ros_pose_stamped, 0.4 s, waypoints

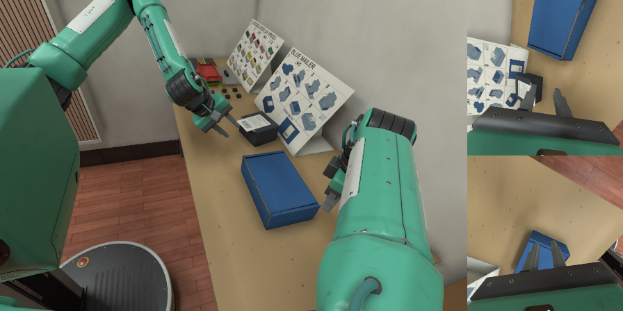R 702 -151 159, 0 7 -100, -81 -58 -4, 24. L 561 182 144, 66 7 -75, -74 -8 -67, 36. Base. Camera 365 -372 573, 27 68 -68, 95 -29 8
right_pose: {position: {x: 0.7021, y: -0.1508, z: 0.1589}, orientation: {x: -0.889, y: 0.457, z: 0.015, w: 0.029}}
right_gripper: {position: 0.0240}
left_pose: {position: {x: 0.5606, y: 0.1820, z: 0.1439}, orientation: {x: -0.696, y: 0.624, z: -0.240, w: 0.263}}
left_gripper: {position: 0.0359}
base: {forward: 0.0000, left: 0.0000, turn_left: 0.000}

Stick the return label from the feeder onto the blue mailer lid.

right_pose: {position: {x: 0.6812, y: -0.1845, z: 0.1637}, orientation: {x: -0.925, y: 0.381, z: -0.005, w: 0.003}}
left_pose: {position: {x: 0.5834, y: 0.2615, z: 0.1152}, orientation: {x: -0.690, y: 0.541, z: -0.299, w: 0.376}}
base: {forward: 0.0000, left: 0.0001, turn_left: 0.000}
